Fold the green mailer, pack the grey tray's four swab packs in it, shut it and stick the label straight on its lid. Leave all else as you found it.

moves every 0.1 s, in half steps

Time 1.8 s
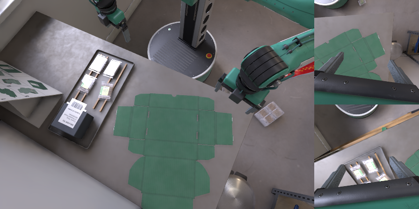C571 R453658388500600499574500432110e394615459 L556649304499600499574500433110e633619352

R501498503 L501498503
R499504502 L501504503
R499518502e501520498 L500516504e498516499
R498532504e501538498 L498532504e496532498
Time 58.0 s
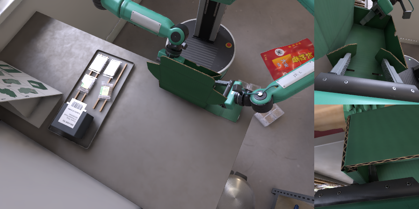C571 R499697350470581449586500449009e438643428 L549692331425550544550500586077e666639355

L583498459496502500460e536500518
L566498480469514506460e534494518
L548494506442528511460e538492522
L537492519428534513460e546490530
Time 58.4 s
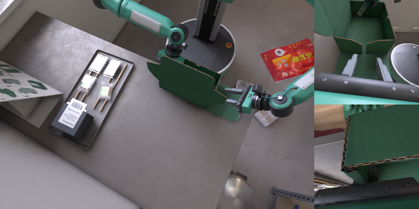C571 R499697350470581449586500450009e438642428 L563692326427555540558520579037e675638360

L535490520427536515463
L536490518427536515500
L537492521425536514500
L533496524427536511500
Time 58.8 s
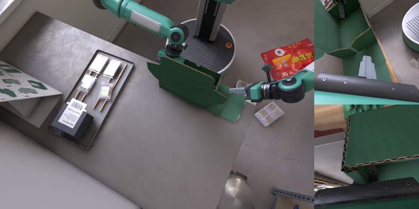C571 R499697350470581449586500450009e438643428 L570690329428564527569557546000e686638368

L528502526427536506500e543498540
L522506530427538502500e535496534
L518510532426538499500e536498536
L519512535426540499500
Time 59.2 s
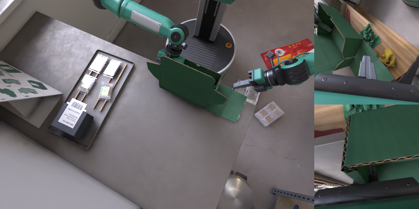C571 R499697350470581449586500450009e438643428 L576691335431571509571570490000e695638377

L517514534428538498500
L517518530431534497500
L513530524439528499500
L507562510453516501500
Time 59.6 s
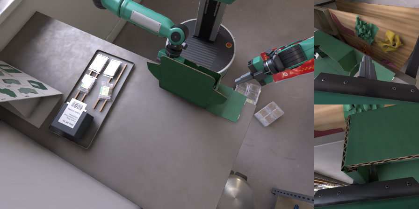C571 R499697350470581449586500450009e438643428 L580697341431571488561548436000e702640385

L496586494472502503500
L484564473488498503500
L475520458496498500500
L478478466
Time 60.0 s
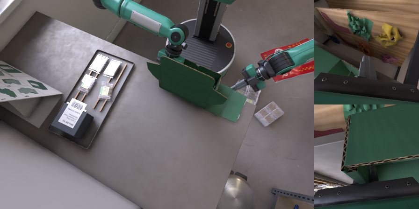C571 R499697350470581449586500449009e438643428 L578709338430568479559540430000e699643381

L489460486e494486489
L498466499
L499486502
hold
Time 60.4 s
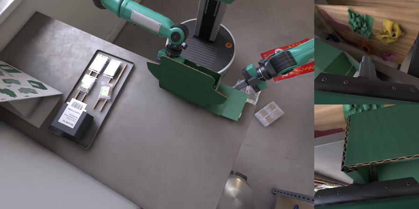C571 R499697350470581449586500449009e438643428 L576703335430568479560539430000e698641380

hold
L490476508505506504500
L481458513509510509500
L475456517514514513500
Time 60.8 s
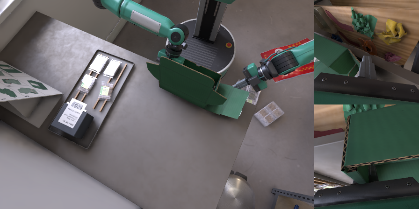C571 R499697350470581449586500449009e438643428 L575699335428567484556543430000e698641380

L469466519518514515500
L469472521518514513500
L472480518516512509500
L481486513512510508500
